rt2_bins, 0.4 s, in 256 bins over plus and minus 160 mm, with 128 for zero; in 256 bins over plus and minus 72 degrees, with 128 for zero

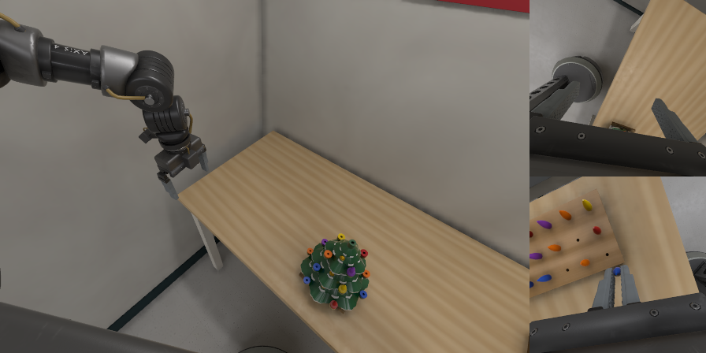R 151 -567 70, -22 -26 -94, -77 64 0, 11. L 500 299 338, 0 0 -100, 94 -34 0, 110. Base. Camera 126 14 814, 66 13 -74, 19 -98 0

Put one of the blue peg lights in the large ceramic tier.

0 148 214 144 128 128 143 237 128 128 128 128 128 128 0 128 128 128
